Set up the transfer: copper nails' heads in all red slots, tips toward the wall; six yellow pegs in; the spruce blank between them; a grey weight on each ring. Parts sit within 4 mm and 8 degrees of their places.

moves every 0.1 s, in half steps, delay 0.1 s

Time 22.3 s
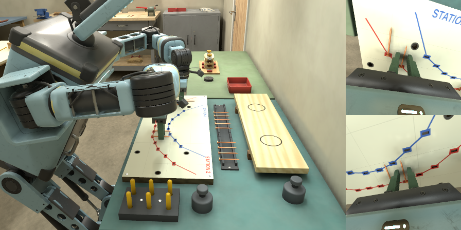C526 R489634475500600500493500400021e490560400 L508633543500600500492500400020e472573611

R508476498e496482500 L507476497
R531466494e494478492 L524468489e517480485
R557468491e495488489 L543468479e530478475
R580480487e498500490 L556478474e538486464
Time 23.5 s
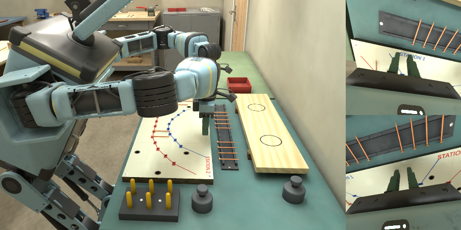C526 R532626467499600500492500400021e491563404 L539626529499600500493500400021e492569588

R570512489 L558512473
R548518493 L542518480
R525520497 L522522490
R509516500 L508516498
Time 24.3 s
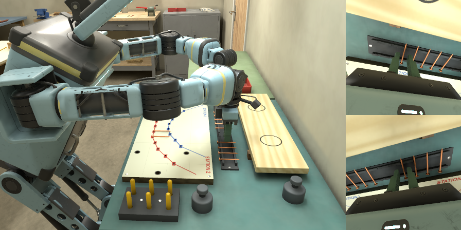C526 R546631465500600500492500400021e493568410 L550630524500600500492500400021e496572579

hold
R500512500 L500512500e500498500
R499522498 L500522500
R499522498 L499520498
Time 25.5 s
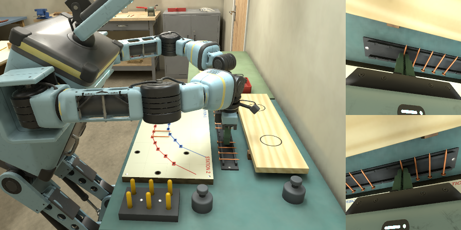C526 R546636465500600500492500400003e493570410 L550635524500600500492500400003e496573579

R500486500 L499486498
R496472500 L496472500
R473462499 L474462506
R446460499e488460461 L450462511
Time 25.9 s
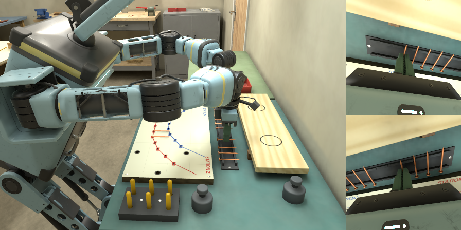C526 R544630465500600500492500400003e492567408 L548630524500600500492500400003e495571581

R427468499 L433470512
R418484499 L425484514
R415498498 L421498515
R416498500501500502500 L423496514
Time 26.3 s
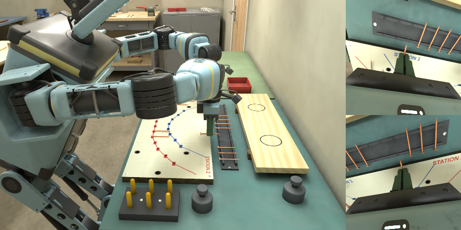C526 R526626464501600500492500400003e489561398 L532625527501600500492500400003e489569592

R413500499 L423498514
R413500499e487484473 L423500514e470494539
R413500499 L423500514
R413502499 L421500515
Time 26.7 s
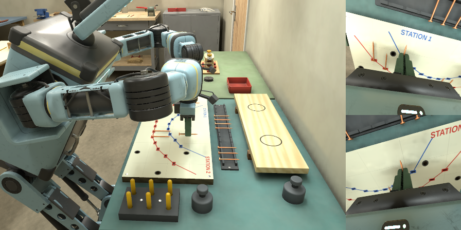C526 R507626464500600500492500400003e487558391 L515625531501600500492500400003e482568601

R420502500501498502500 L427502514
R428510498 L431510513
R451514499 L451516510499498503500
R473518499e501502502 L474518506
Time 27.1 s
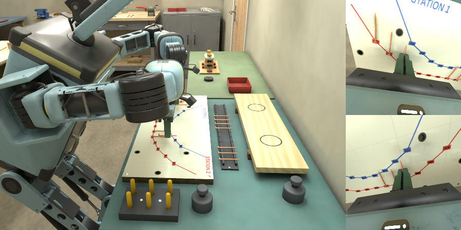C526 R492628464500600500493500400003e486558389 L501627533500600500492500400003e477570607

R489516501 L490516502
R498510501 L498510501
R500504500
hold
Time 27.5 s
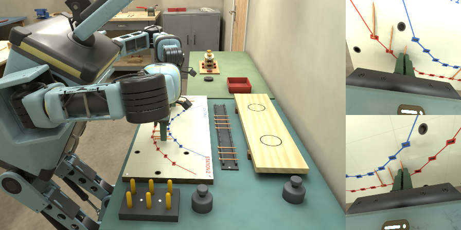C526 R491630464500600500493500400003e486558389 L500630534500600500493500400003e476571607

hold
R498512501 L497512499
R496520502 L497522499
R498518501 L498520501
R500512500 L500510500
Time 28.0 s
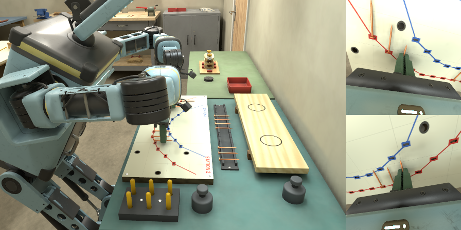C526 R491633465500600500493500400003e486560390 L499632534500600500493500400003e476572607

R504506498 L503504501
R506502499 L506502499
hold
R504502498500500500518 L504502500500500500518
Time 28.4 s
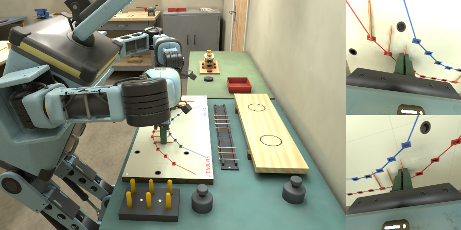C526 R491634464500600500493500400003e487560390 L500633534500600500493500400003e476573607

Le500492500
R502502499
hold
R502500499 L500500500
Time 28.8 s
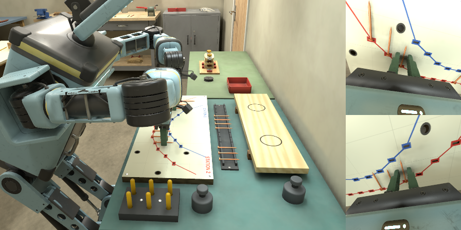C526 R492634464500600500493500400021e487560390 L500633534500600500493500400021e477572607

R502490499 L502490499
R508476498 L507476497
R531466496 L530466488
R560468491 L555466481
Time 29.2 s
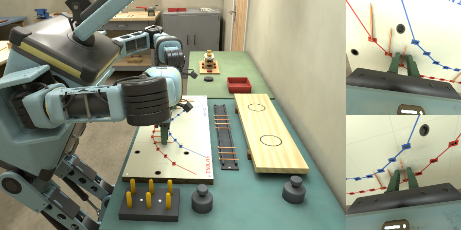C526 R493630464500600500493500400021e486559389 L501630533500600500493500400021e478570606

R587480488e499492503 L579478471
R604492486 L595490466
R610496485 L601498466e547494440
R611498483499502498500 L602500463501502497500e546492434
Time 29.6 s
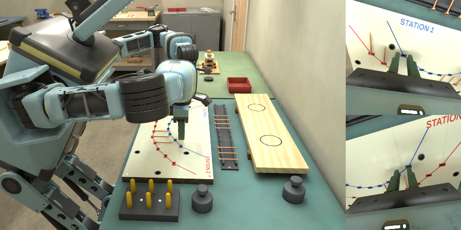C526 R513626461499600500493500400021e487559391 L519625527499600500493500400021e487568594

R610502484 L600502464
R608504485 L598504465
R593508487 L587508470
R575512491 L570512476
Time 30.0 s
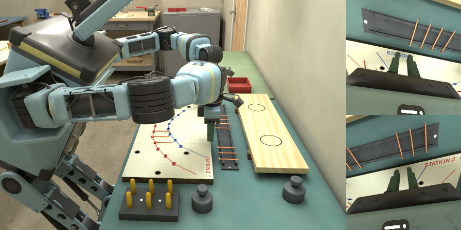C526 R536627457499600500492500400021e490563398 L541626519499600500492500400021e496569579

R548518495 L546518485
R525520497 L525522493
R511518499 L510518498
R503510501 L502510499
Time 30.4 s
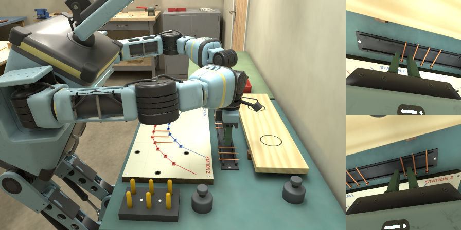C526 R545630456499600500492500400021e491567402 L550629516500600500492500400021e499572573

R500504500
L500502500
hold
hold
R500512500 L500512500
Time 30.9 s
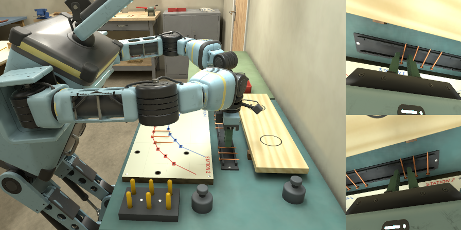C526 R545631456500600500492500400021e491567402 L550630516500600500492500400021e499572574

R500524500 L500524500e500504500
R500524500 L500522500
R500514500 L502512499
hold
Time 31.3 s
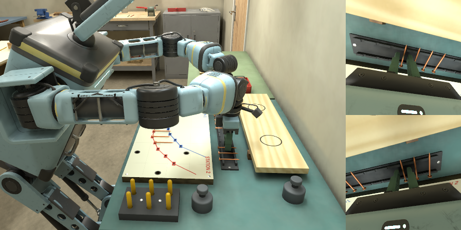C526 R546635456500600500492500400021e492569402 L550634516500600500492500400021e499573573

hold
R500500500500500500479 L500500500500500500479
hold
hold
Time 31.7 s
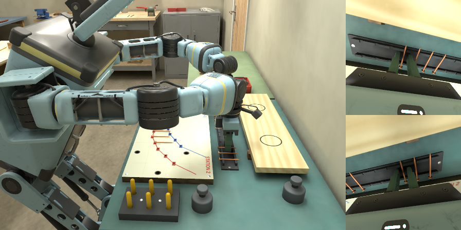C526 R545636456500600500492500400010e492570402 L550635516500600500492500400011e499573573

hold
R500498500 L498498501
R500486500 L498486501
R496472500 L496472500
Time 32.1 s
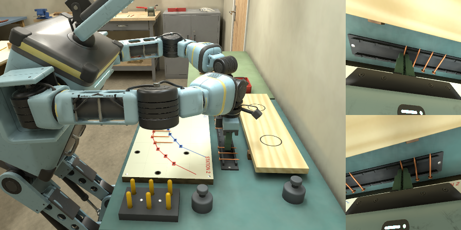C526 R545635456500600500492500400003e492569402 L550634516500600500492500400003e499573573

R473462499e494470483 L473462504
R450458497e485460463 L446460508
R432468497 L428468512
R426482497 L419484512
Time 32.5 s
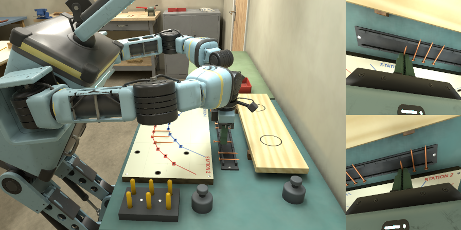C526 R538627456501600500492500400003e489562395 L542626517501600500492500400003e495568581

R420498496 L413498512
R420496496 L413498512
R419500496 L413498512e475492541
R419500496501498502500 L413500512
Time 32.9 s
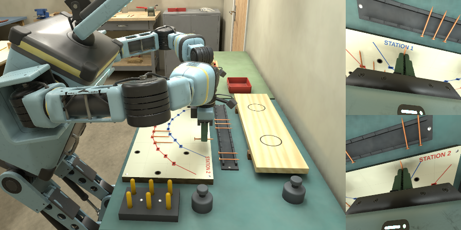C526 R521626455501600500492500400003e485560387 L523625520501600500492500400003e490568591

R420500496e483484473 L413500512
R423500496e485484478 L416500513
R423506496 L420504513
R430508498 L430508511
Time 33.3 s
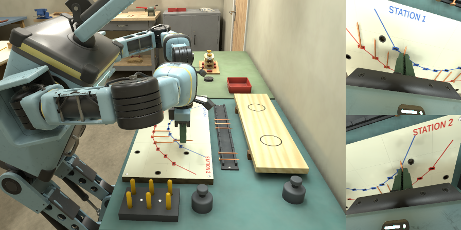C526 R504626454501600500493500400003e482557381 L504625523501600500492500400003e484567598

R450518497 L450518506
R473518499 L472518502
R488516499 L489514501
R497510499 L498510501
